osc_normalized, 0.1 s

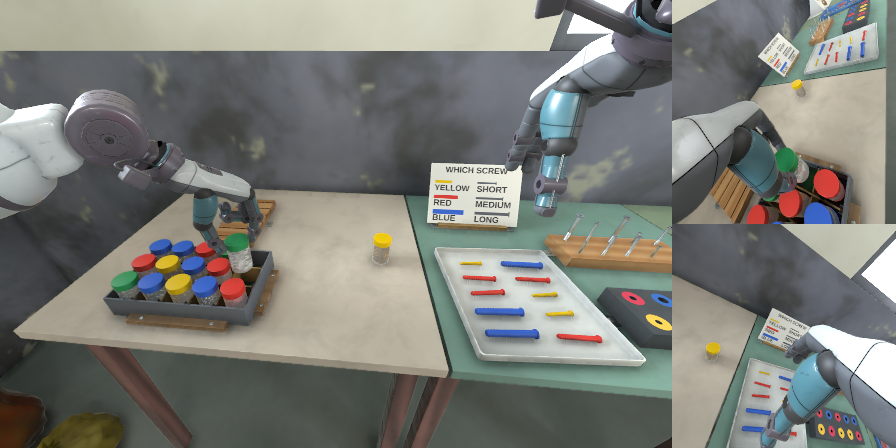R 669 -116 306, 0 0 -100, 100 0 0, 119, tips 21 -14 152, 30 130 154, 6 130 155. L 593 346 145, -1 0 -100, -85 52 1, 23, tips 21 -28 153, 22 -86 155, 9 -56 78. Camera 260 28 455, 79 27 -55, 32 -95 0

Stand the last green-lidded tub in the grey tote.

[0.000, 0.000, 0.000, 0.000, 0.000, 0.000, -1.00, 0.000, 0.000, 0.000, 0.000, 0.000, 0.000, 0.000, 0.000, 0.000, 0.000, 0.000, -0.091, 0.000, 0.000, 0.000, 0.88, 0.000, 0.000, 0.000, 0.000, 0.000, 0.000, 0.000, 0.000, 0.000]
